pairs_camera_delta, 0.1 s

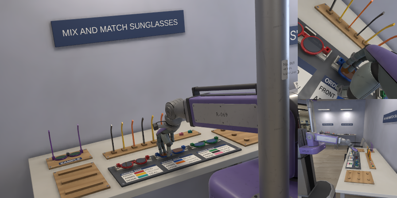R 68 220 1258, 13 97 19, -40 -12 91, 38, tips 15 21 122, 24 74 123, 7 74 122, -8 31 78, -18 32 70. Base. Camera 534, -10 -97 -22

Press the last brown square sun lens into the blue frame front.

position x=+2 y=+11 z=+1 rotation rx=-0.3 ry=+0.1 rz=-0.1 grip=+1 thumb thumb_x=+0 thumb_y=+0 thumb_z=+0 index index_x=+0 index_y=+0 index_z=+0 middle middle_x=+0 middle_y=+1 middle_z=+1 ring ring_x=+0 ring_y=+0 ring_z=-1 little little_x=+0 little_y=+0 little_z=+0
